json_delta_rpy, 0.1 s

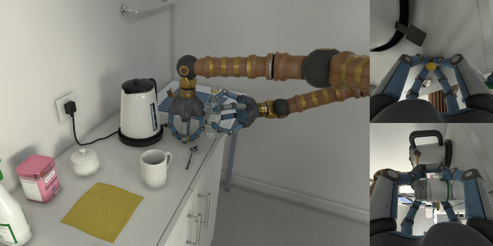R 823 289 102, 21 98 0, -69 15 -71, 81, tips 0 -51 178, 52 -2 178, -2 50 178, -50 1 178. L 827 404 18, 0 0 -100, 86 -50 0, 25, tips 0 22 178, 22 0 178, 0 -23 179, -23 0 179. Camera 0 777 619, 79 -35 -51, -39 -92 3

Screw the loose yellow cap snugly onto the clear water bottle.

{"right": {"grip": 0.34}, "left": {"grip": 0.05}}
